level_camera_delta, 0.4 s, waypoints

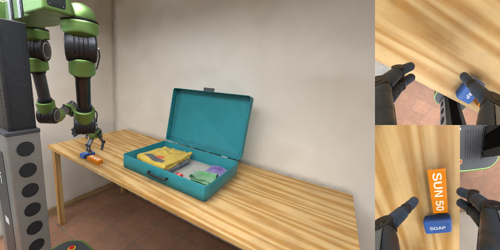R -607 542 1406, 0 100 0, -59 0 -81, 69, tips 0 -44 146, 12 43 147, -12 42 147. L -809 511 1608, -4 99 10, 98 6 -19, 82, tips 0 50 146, 12 -49 146, -12 -49 146. Base. Camera 636, 1 23 97, 100 -6 0

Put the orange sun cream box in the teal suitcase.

R486523508500500500501t500500500i500500500m500500500 L498504497499506501501t500500500i500500500m500500500
